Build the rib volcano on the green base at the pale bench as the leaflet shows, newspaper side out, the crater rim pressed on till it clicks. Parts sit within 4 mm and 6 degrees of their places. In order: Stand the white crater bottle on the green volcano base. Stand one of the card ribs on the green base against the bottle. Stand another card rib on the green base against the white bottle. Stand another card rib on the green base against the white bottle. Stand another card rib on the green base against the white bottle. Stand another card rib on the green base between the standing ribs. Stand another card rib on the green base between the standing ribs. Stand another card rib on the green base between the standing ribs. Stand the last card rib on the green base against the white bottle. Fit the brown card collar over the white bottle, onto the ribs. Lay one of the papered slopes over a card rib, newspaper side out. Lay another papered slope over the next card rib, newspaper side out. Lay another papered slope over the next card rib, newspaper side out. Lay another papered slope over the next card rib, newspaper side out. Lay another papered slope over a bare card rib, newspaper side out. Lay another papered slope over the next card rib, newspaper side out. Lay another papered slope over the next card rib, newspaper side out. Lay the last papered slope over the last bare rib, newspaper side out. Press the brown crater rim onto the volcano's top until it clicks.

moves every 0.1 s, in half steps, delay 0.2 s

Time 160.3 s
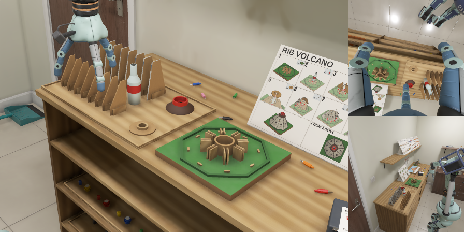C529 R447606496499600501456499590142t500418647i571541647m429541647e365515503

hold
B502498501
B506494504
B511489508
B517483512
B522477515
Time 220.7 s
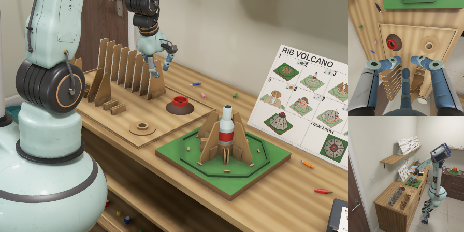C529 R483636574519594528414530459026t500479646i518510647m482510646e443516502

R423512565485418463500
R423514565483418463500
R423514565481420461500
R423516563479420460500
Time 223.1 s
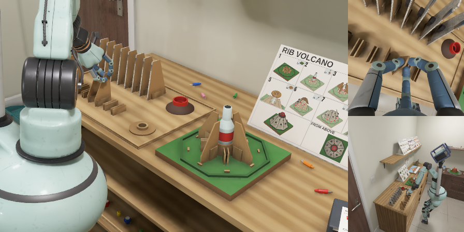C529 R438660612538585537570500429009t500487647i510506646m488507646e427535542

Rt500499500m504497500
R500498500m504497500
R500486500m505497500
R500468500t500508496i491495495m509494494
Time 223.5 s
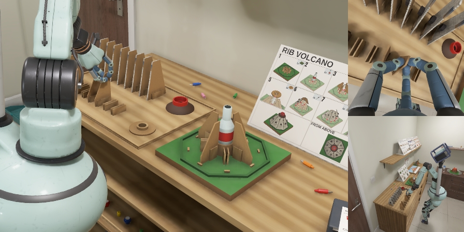C529 R438660612538585537570500429007t500487647i510506646m492505647e427535542

R500450498t500523486i474485480m525485478
R504436496502504502500t500534475i463479463m535479461
R515422485509518511500t500535472i463478458m537478455
R530416472517536519500m536478456
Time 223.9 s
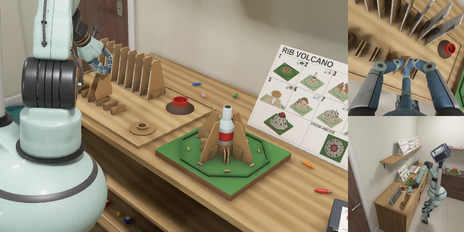C529 R438650612538585537569501428000t500490645i506504644m496504645e428529535

R545428459524554530500
R558446450529568538500t500533474
R560462446531572540500
R560472444531574540500
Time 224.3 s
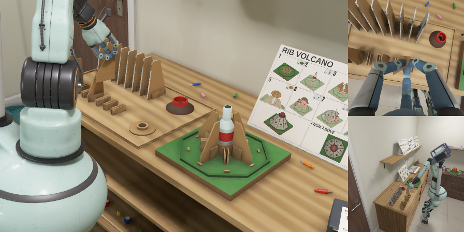C529 R447635603534586539534527410000t500491645i506504644m497504645e434520518

R560476444529574542500
R562476444529574542500
R562476444527576542500
R560476442527576544500
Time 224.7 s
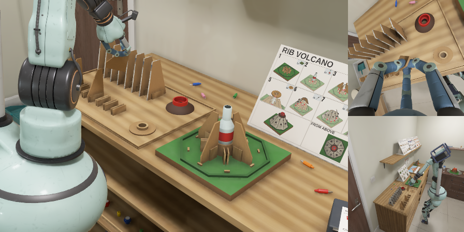C529 R460629591530586541471549418000t500491645i506504644m497504645e438515502

R558476444525574544500
R560476444525574544500
R562476444523576544500
R560476444521574544500
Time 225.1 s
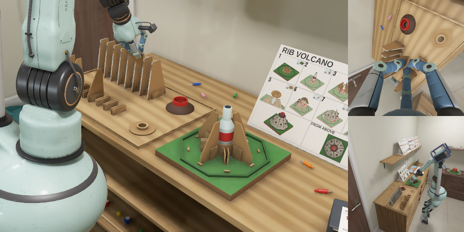C529 R473623578525587544418542462000t500491645i506504644m497504645e436512489

R560476444521576546500
R560476444521576546500
R562476444521576548500
R562476444519576547500
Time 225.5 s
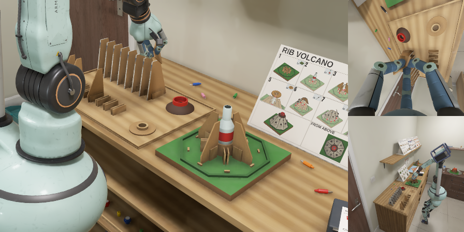C529 R486618566521587545403512521000t500491645i506504644m497504645e431512482

R560476444517576547500
R560476444517576547500
R560478444515576547500
R560478444513576549500
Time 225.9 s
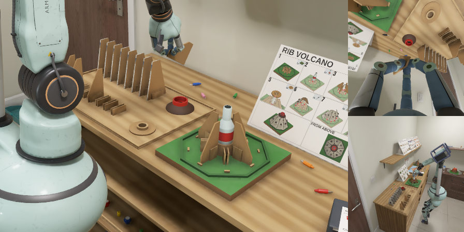C529 R500612554516586548434473570000t500491645i506504644m497504645e429512483

R560478444513576549500
R560478444513576549500
R560476444511576549500
R560476444508574551500
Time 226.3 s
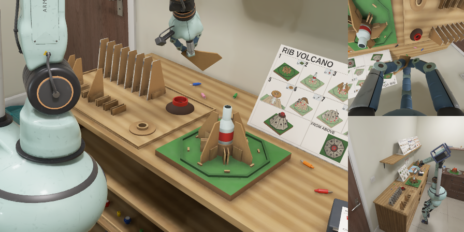C529 R513607541511586549496451587000t500491645i506504644m497504645e433512487

R560478444508574551500
R562478444508576551500
R560478444506576551500
R560482444506576551500
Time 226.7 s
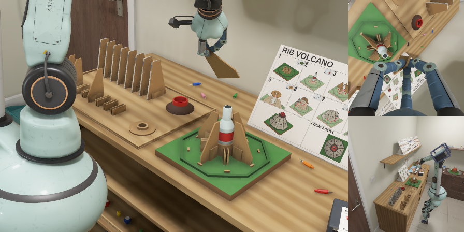C529 R526602529506586551561456566000t500491645i506504644m497504645e443513489

R558510446506574551500
R556546450505570548500
R545584461501552536500
R530610474500534524500
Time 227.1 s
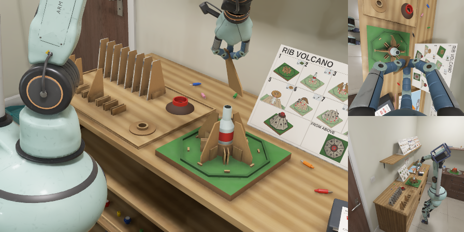C529 R538604517501585553597487519000t500491645i506504644m497504645e457517487

R517616485501522514500
R509608493502512506500
R502592496
R500576500498502500500
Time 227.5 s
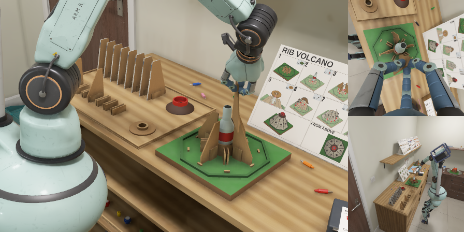C529 R543628513500584554600500500000t500491645i506504644m497504645e473524486

R500558500i463478459
R500542500
R500522500
R500508500
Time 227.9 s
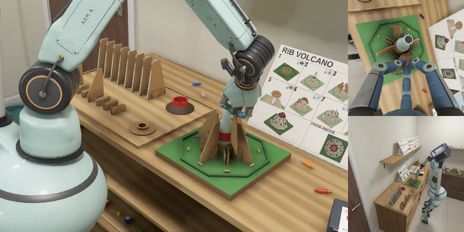C529 R543642513500585553600501499000t500491645i506504644m497504645e481528486

hold
hold
hold
R483500507496504500500
R471502514494506500500
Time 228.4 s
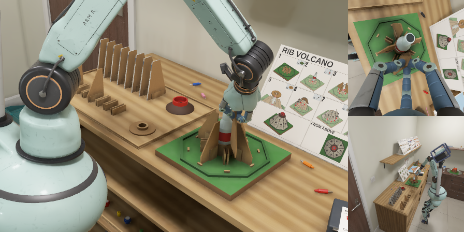C529 R543643513500585553600500499000t500491645i506504644m497504645e481529486

R477506510
R492510503
R500516498502500500500
R502520498
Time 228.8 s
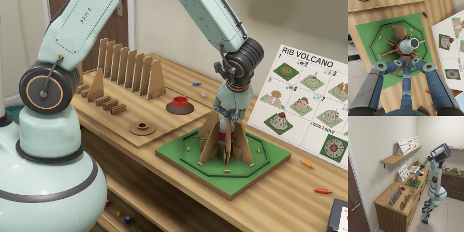C529 R539644515502586550600500497000t500491645i506504644m497504645e478527487

R500522500
R500524504502500500500
R500526504
R500526502
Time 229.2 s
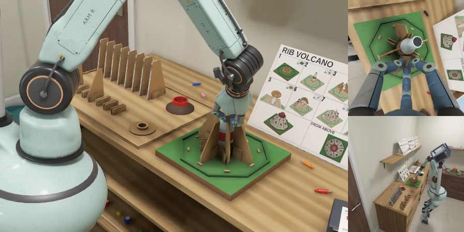C529 R539648515502586551600500497000t500491645i506504644m497504645e481529487

R500524500
R500524500
R500520502498500500500
R500514504496500500500
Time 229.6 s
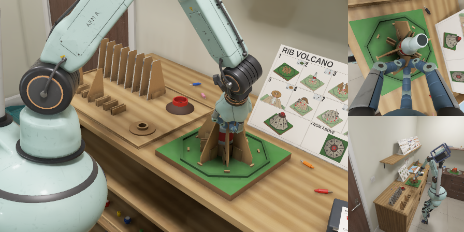C529 R539653515502585552600500496000t500491645i506504644m497504645e485531487

R500508504
hold
hold
Rt500526482i470482472m530481470
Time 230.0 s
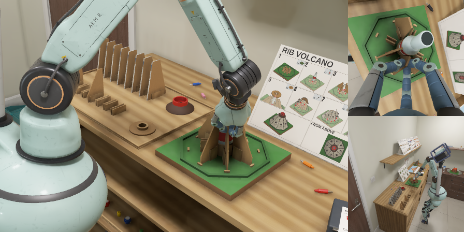C529 R539656515502586550600500496000t500491645i506504644m497504645e486532488

R498498500t500509495i488493493m512492492
Rt500499500i501500500m499500500
R500494498t500497500i502501500m498501500
R501478492t500496499i504502499m496502499
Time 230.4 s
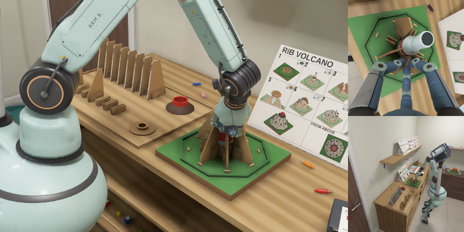C529 R539656515502586550600500496001t500489645i507505645m495505646e485532488

R499460488498498500500t500490500i508504500m489505500
R492442493498492496500t500488501i509504502m488505501
R485428507499484488500t500494501
R470428528498462476500t500499501
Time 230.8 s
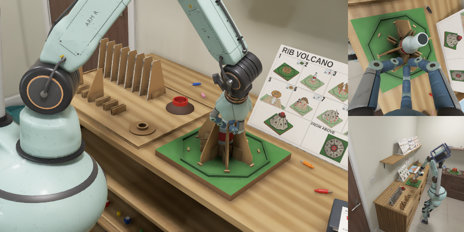C529 R538648514502587550600498499020t500479646i514509645m486509646e480528487

R453434547497442464500i502501500m498500500
R442446556495430456500
R438458560493426451500i501501500
R440470560493424453500
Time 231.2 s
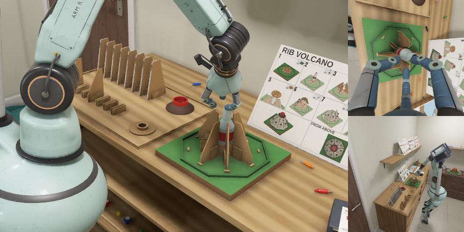C529 R529633523505587549589474537026t500478647i518510646m481511646e462519490

R440478560491424453500
R440484558491426453500
R438486560491424453500
R440488560489424455500
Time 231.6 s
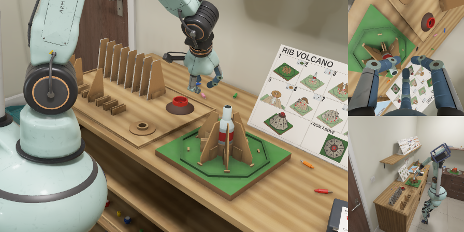C529 R516628536510588547539453579027t500478647i518511646m481511646e447514491

R440490560487424455500
R440492558487424453500
R438494558487424455500
R438496560485424455500
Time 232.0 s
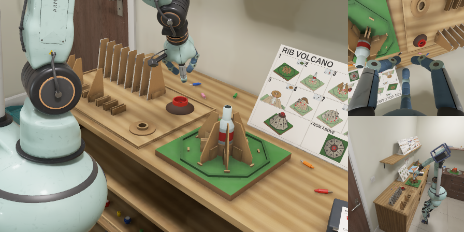C529 R503626549515588545472460587027t500478647i518511646m481511646e437512489

R440496560485426455500
R438498560483424457500
R438498560483424457500
R440498560483426457500
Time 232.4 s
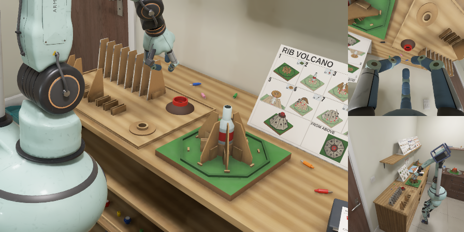C529 R489626562519588544419489557027t500478647i518511646m481511646e434512486

R438500562481424457500
R438500560479424456500
R436502562479424456500
R438504562479424456500
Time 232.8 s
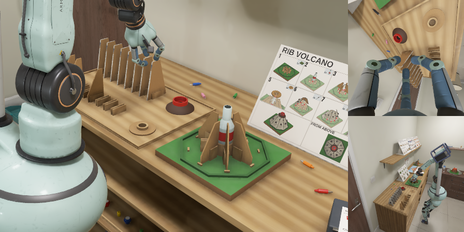C529 R476625575523588542403525502027t500478647i518511646m481511646e436512489

R438508560477424456500
R438508560475426458500
R438508560473424458500
R440510560473424458500
